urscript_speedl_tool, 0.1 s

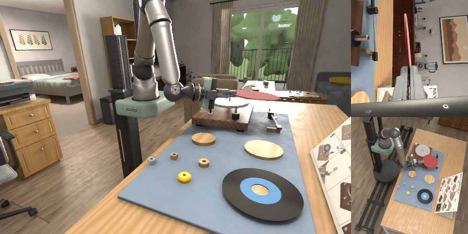R 209 166 708, 99 10 12, 10 -99 1, 2. Base. Camera 343, -1 33 94, 100 4 0

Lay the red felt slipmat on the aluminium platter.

speedl(in_tool([0.253, 0.008, 0.015, -0.02, 0.43, -0.01]), a=5)
rq_move(255)
set_base([0.000, 0.000, 0.00])
